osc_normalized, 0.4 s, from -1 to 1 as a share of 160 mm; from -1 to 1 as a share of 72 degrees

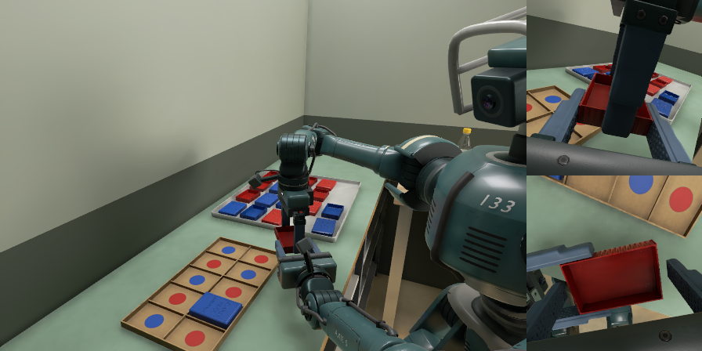R 382 -198 156, 0 0 -100, -1 -100 0, 110. L 383 -173 142, 0 -100 0, -100 0 0, 63. Base. Camera 566 461 549, -16 -93 -34, -98 17 0

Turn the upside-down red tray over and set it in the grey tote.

[0.000, -0.001, -0.003, 0.000, 0.000, 0.000, -0.52, 0.000, 0.000, 0.000, 0.000, 0.000, 0.000, 0.07, 0.000, 0.000, 0.000]
